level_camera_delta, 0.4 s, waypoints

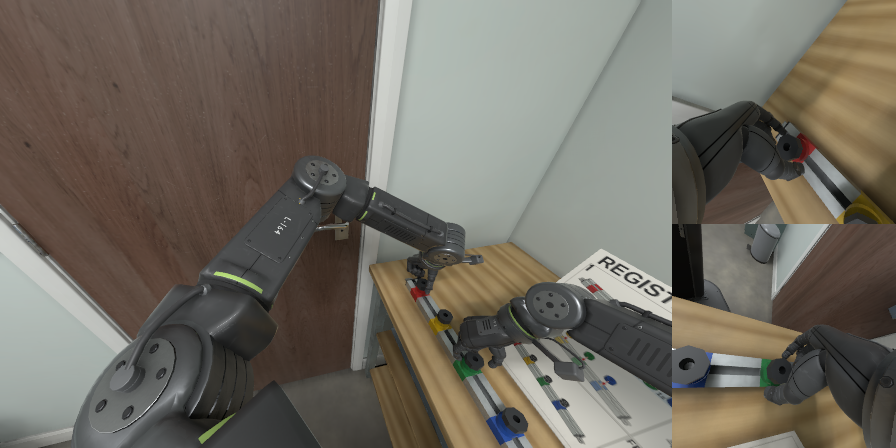R 283 490 217, 19 98 -7, -93 20 32, 29, tips 13 10 104, 13 68 105, 5 36 62, -8 33 55, -18 33 50. L 241 490 418, 1 98 -20, 2 -20 -98, 30, tips 13 -10 105, 13 -68 106, 6 -37 62, -8 -34 55, -18 -32 50. Base. Camera 547, 0 57 82, 100 0 0

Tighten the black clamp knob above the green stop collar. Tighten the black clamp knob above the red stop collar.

R500500500500455501474t500511500i500489500m500500500r500500499l500500499 L500500499500455501473t500486500i500511500m499500499r500500499l500500500 B500500500
